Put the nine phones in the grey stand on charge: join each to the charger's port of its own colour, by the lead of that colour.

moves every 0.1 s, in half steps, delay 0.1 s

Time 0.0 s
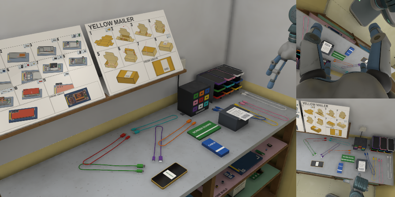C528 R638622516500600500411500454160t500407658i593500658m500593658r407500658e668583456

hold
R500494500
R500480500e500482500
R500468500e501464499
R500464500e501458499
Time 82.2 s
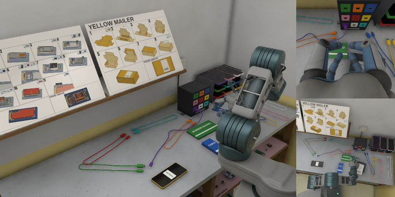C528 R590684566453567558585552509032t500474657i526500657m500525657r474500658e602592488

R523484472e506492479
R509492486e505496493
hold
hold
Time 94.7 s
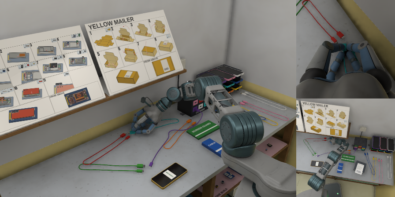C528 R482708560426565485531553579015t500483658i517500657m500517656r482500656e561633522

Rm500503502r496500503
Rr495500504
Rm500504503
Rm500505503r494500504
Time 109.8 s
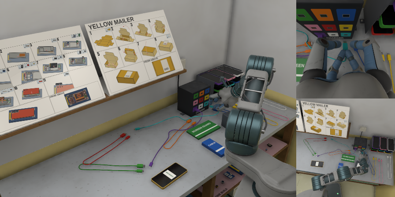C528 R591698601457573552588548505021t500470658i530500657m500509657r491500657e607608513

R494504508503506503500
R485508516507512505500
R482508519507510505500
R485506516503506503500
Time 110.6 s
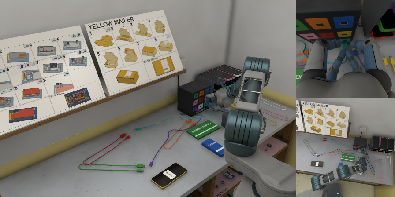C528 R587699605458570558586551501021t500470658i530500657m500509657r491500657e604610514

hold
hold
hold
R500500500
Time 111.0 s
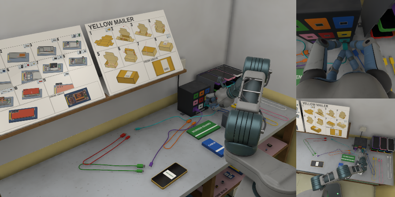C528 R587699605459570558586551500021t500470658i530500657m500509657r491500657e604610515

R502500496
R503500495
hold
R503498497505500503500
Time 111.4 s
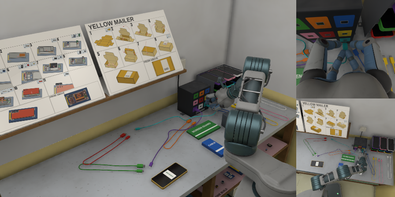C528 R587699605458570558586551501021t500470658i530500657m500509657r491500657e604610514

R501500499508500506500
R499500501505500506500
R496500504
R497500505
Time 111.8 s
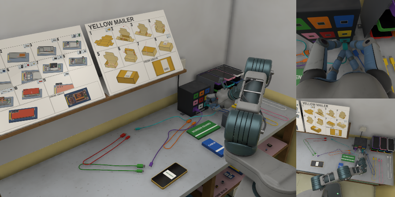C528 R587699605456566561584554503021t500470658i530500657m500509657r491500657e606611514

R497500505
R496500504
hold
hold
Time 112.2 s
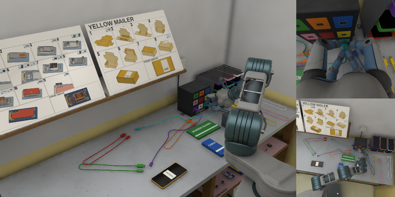C528 R587699605456566561584554502021t500470658i530500657m500509657r491500657e606611514

R499500499
R502500496
R503500495r517500489
R502500496499500499500m500482489
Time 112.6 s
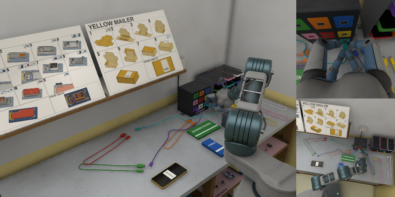C528 R587699605456566561584554503021t500470658i530500657m500509657r491500657e606611514

R499502499493500493500
R496502501485500486500
R494500505488500489500
R495500507
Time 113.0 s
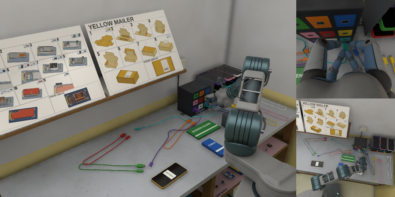C528 R587699605460572556587549500021t500470658i530500657m500509657r491500657e604609514

R497500505
R498500504
R497500503
hold
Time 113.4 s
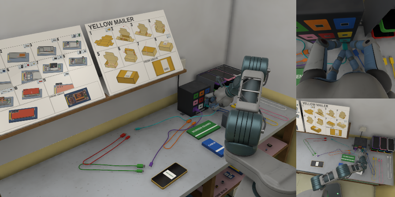C528 R587699606461573556588548499021t500470658i530500657m500509657r491500657e603609515

hold
R500500497
R503500495
R504500496
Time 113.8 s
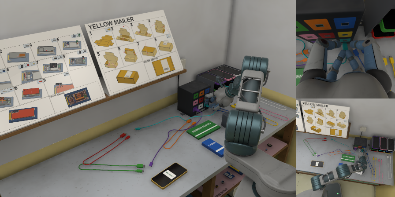C528 R587699605461573556588548499021t500470658i530500657m500509657r491500657e603609515

R503500497
R504500499
R504500502
R501500504
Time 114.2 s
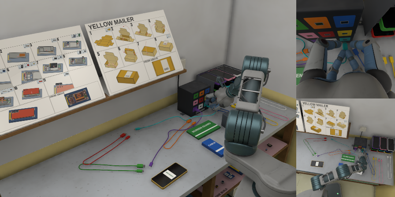C528 R588699605461573556588548499021t500470658i530500657m500509657r491500657e603609514

R497500505
R495500507
R497498505
R497498503
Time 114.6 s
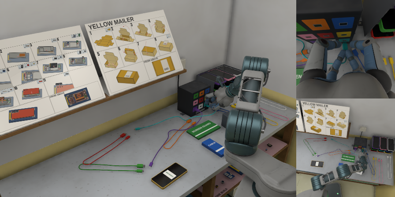C528 R587699606461573556588548499021t500470658i530500657m500509657r491500657e603610515

hold
hold
R500500497
R503500495
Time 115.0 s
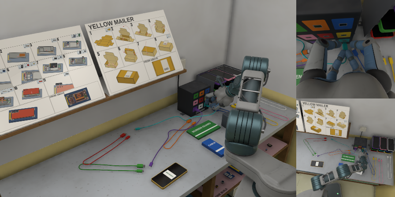C528 R587699606461573556588548499020t500470658i530500657m500509657r491500657e603609515

R503500495
R503500497
R500502497
hold
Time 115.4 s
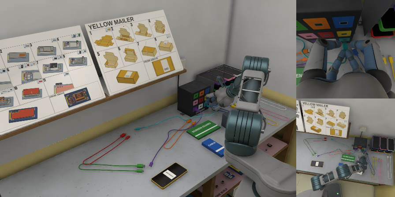C528 R588699605461573556588548499020t500470658i530500657m500509657r491500657e603609515

R497500500
R496500504
R494500505
R496500504
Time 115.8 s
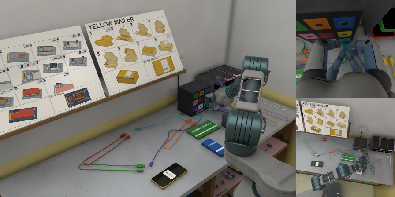C528 R587699606461573556588548499020t500470658i530500657m500509657r491500657e603609515

R497498503
hold
hold
R496500504
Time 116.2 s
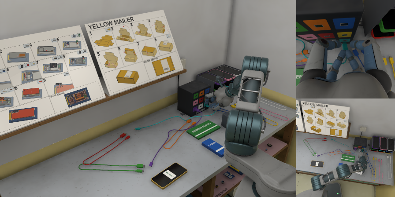C528 R587699606461573556588548499020t500470658i530500657m500509657r491500657e603609515

R494500505500500500500
R494500505
hold
hold
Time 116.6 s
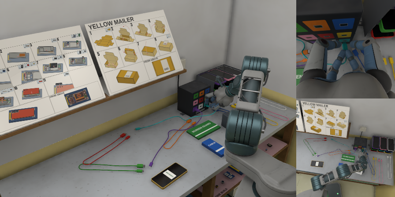C528 R587699606461574555588548498020t500470658i530500657m500509656r491500656e603609515

R493502507
R491502508
hold
hold
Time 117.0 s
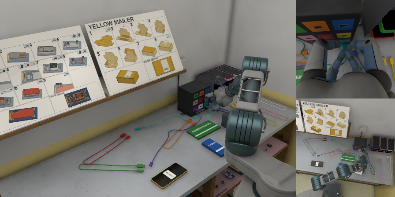C528 R587699606461574555588548498020t500470658i530500657m500508656r490500656e602610515

hold
R493500504503496503500
R493500504505494503500
R493500504507494505500
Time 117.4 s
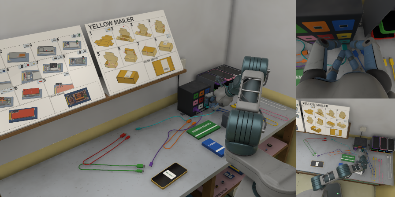C528 R587699607460573555588548500020t500470658i530500657m500508656r490500657e603610516

R491500505508494506500
R493502507508492509500
R491504505507492507500
R488502508
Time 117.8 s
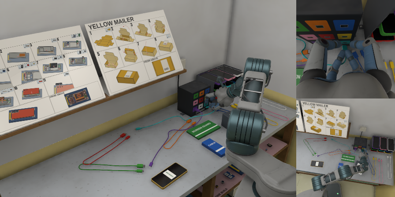C528 R587699607455569557586551506020t500470658i530500657m500508656r490500657e606612516

R490502509504498502500
R495500507
R494500508t500498500i501500501
R494500508t500496501i503500502
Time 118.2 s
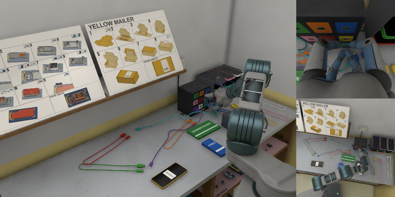C528 R585699608453567557585552508016t500471657i529500657m500507656r490500657e606613518

Rt500494502i505500503
Rt500492503i508500503
Rt500490504i510500504
Rt500489504i512500503
hold
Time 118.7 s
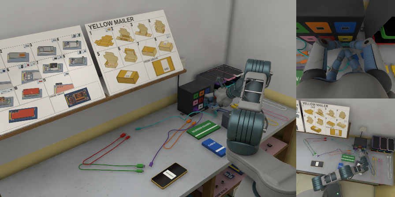C528 R585699608453567557585552508018t500470657i529500658m500507656r490500657e607614518

R491498505t500500499i500500499m500488493r513500492
R499490493500500500500i499500500m500497498r504500498
R511482479500502500500t500500499i499500500m500502500r498500500
R519478470496514498500t500499500m500506500r494500500
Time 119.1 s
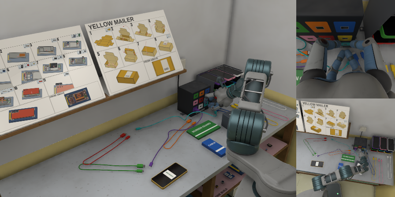C528 R585699608453567557585552508019t500469657i531500658m500508656r489500657e607613517

R515474471495524497500t500502501i497500500m500517501r485500500
R506474473495530497500t500505501i495500500m500516501
R506476476495532497500t500505500
R508480482495526497500i497500499r496500500
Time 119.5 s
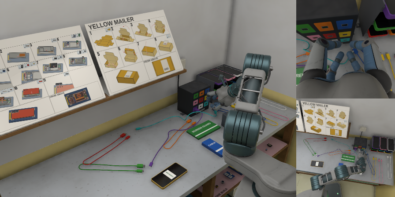C528 R588694602463569562586551494031t500471658i529500658m500520657r477500657e602604510

R505484488495518497500
R503490492497512497500t500501500
R500494494499506499500
Rr501500500
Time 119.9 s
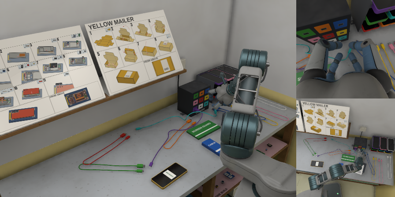C528 R590690599473572564585549480033t500474657i526500657m500526657r473500657e596598504

R500500500500502500500
hold
hold
hold
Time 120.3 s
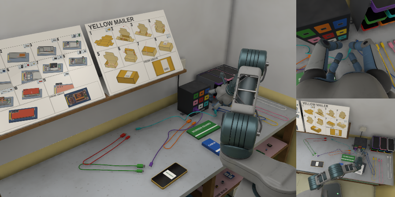C528 R590690599474572565584549478033t500474658i525500657m500526657r474500657e595598504

hold
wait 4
R502510509492502497500
R506520519483506493500
R505532527476510491500
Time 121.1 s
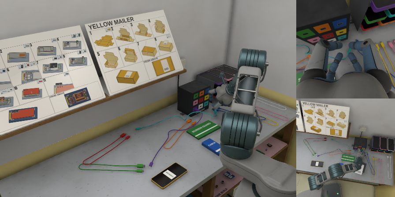C528 R590691599476573563585548477033t500474658i525500657m500526657r474500657e595598504

R508536530474512491500
R507532526478510493500
R506524519483508493500
R504514510490504495500
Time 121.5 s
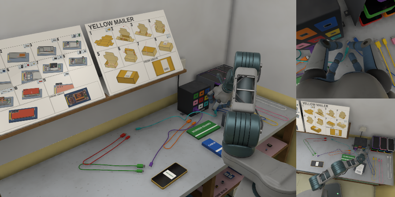C528 R592698605484585551585538463033t500474658i525500657m500526657r474500657e593604512

R501506507495502497500
hold
hold
hold
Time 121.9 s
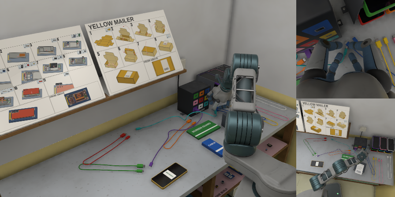C528 R593700606487588546585534460033t500474658i525500657m500526657r474500657e592606515

R498512504505498503500
R497524508510494505500
R498530507
R498528504504498502500
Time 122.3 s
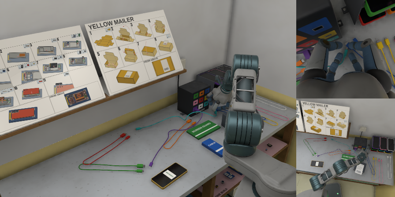C528 R592703607485586549585537462033t500474658i525500657m500526657r474500657e593608516

R497520503
R500514500
R500506500
Rm500500501
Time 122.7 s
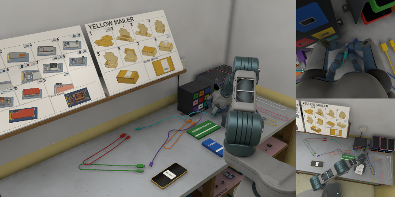C528 R592707608484585551585538464032t500474658i525500657m500525657r475500657e594610517

hold
Rm500501501
Rr499500501
Rm500502501
Rm500491501r509500501
hold
Rr509500500
R500502500m500495500r509500500
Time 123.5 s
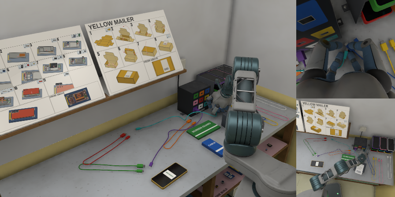C528 R592707608484585551585538464025t500474658i525500657m500519658r481500658e594610517

Rm500497499r509500500
Rr510500499
Rr512500497
Rm500496498
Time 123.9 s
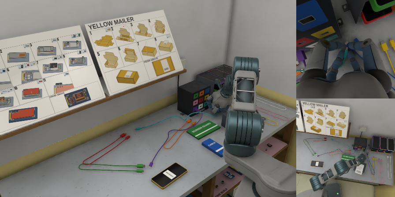C528 R592707608484585551585538464025t500474658i525500657m500518659r484500660e594610517

Rm500495498r509500496
R500504500
hold
hold
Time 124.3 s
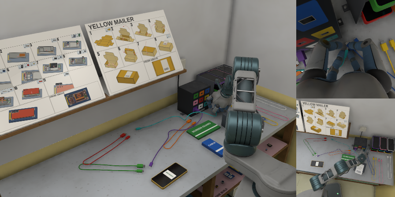C528 R592707608484585551585538464025t500474658i525500657m500518659r485500661e594610517

R501486499
R499466496
R486454481499502499500
R473456463496504498500
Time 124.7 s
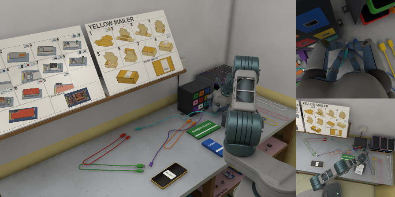C528 R592704608484585551585538464025t500474658i525500657m500519659r485500661e594608516

R463460452496504498500
R459466445496504498500
R457478439496502498500
R456488435494498500500e465472451
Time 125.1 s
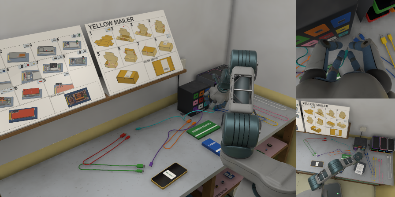C528 R585696598486586549584536461025t500474658i525500657m500519659r485500661e587599507

R457496434494498500500
R459502432496496498500
R461510435496494498500
R467516438499492499500
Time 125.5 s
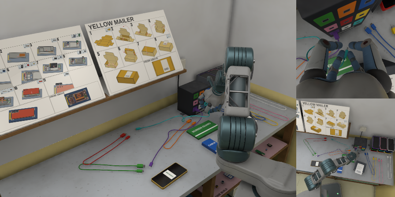C528 R576694584486587546585535461025t500474658i525500657m500519659r485500661e580593497

R472524442501492501500
R478530448504490502500
R487534464504492502500
R493534480504496502500
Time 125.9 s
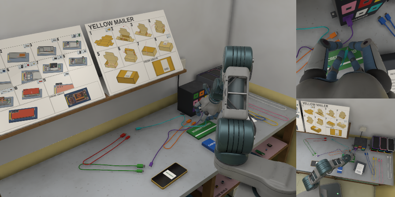C528 R569699571483587547587535467025t500474658i525500657m500519659r485500661e577591491

R498526491504498502500
R500516497503500503500
R500508500501500501500
R500504500
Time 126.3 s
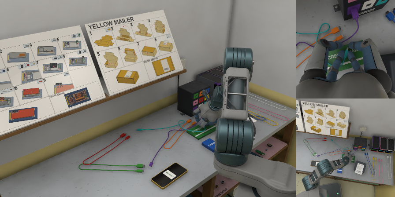C528 R568704569480585549588538470025t500474658i525500657m500519659r485500661e578593493

hold
hold
R500500500m500497499r504500498
Rm500501500r499500500
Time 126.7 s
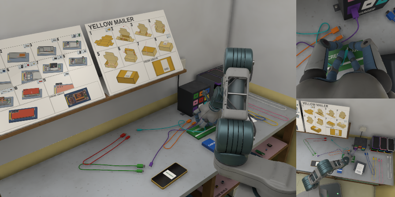C528 R568705569480585549588538470025t500474658i525500657m500519659r485500661e578593493

R500498503t500498500i502500500m500502500r498500500
R500496503t500495500i505500500m500504500r496500500
R498496504t500498500i502500500
R500494503t500501500i498500500
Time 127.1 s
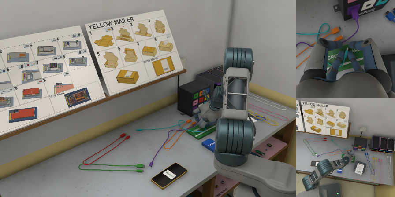C528 R568704569480585549588538470031t500471658i528500657m500521659r482500661e578593493

R507496505t500503500m500505499r496500499
R515496505r491500498
R518498505m500503499r493500498
R518496503r495500498
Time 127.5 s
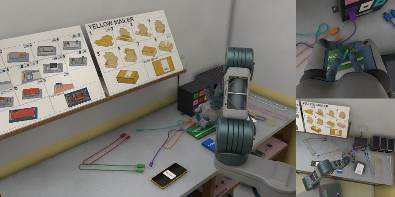C528 R570703570481585549588537470033t500474658i525500657m500526658r476500660e579592493

R511486498
R506476492503502500500
R504476478507506502500
R504482462512512505500r501500500
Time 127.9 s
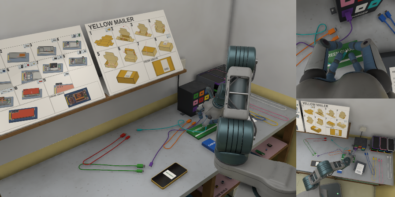C528 R572700569481584550587538469033t500474658i525500657m500526658r473500658e580591491

R506490449519518507500
R508496445521520506500
R507498454518518505500
R505500466514514504500m500500499
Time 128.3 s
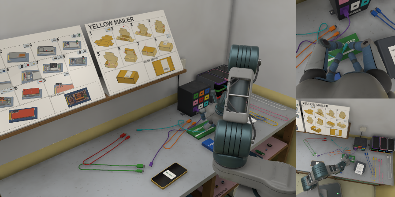C528 R574698559485576563581546464033t500474658i525500657m500526658r474500658e579587482

R504500480508508501500
R501500489503504500500
hold
R501500499500500500500
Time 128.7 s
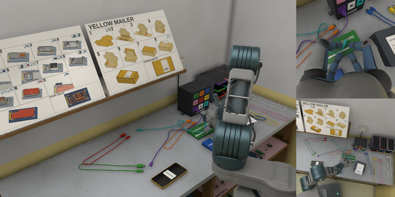C528 R574697555487572568578549462033t500474658i525500657m500526657r474500658e579587479

hold
R500500500
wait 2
R499502514500510500500
R498502528500518500500
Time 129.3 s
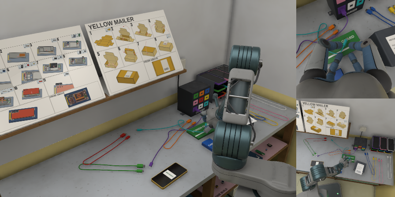C528 R575698555488572568578549462033t500474658i525500657m500526657r474500658e578587479

R495502542500526500500
R496502549500532500500
R496502546501530499500
R498504537500524497500
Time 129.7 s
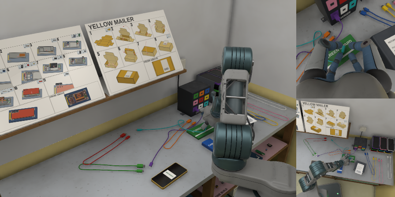C528 R575698563499572569570550449033t500474658i525500657m500526657r474500658e572589482

R500510521500516497500
R504516507
R509512498
R516502497
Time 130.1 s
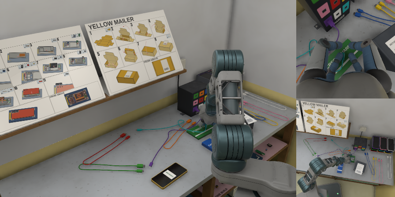C528 R575700568508572569564549441033t500474658i525500657m500526657r474500658e567592485

R517500495r500500499
R517502495
R516506497
R516506497r499500500
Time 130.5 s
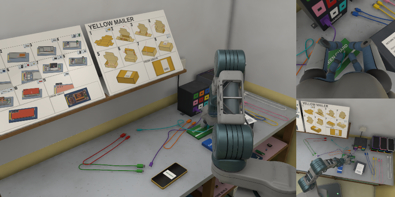C528 R578701567508572569565549441033t500474658i525500657m500526657r475500657e569592486

R509494495
R498484489
R483484472
R475490453
